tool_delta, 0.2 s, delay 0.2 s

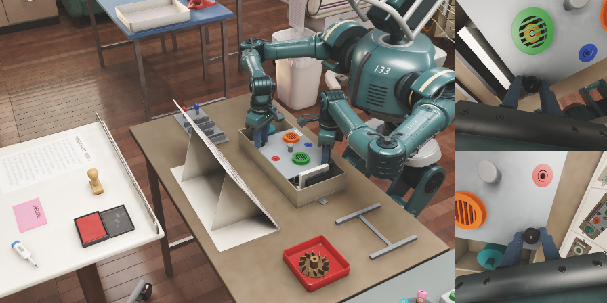R 75 917 1314, 0 100 0, -63 0 -77, 31. L 273 918 1213, -1 100 1, 32 0 95, 31. Base. Camera 1008, -2 59 81, 100 4 0

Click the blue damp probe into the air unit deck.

R486496469500500499500 L493482462 B500500500
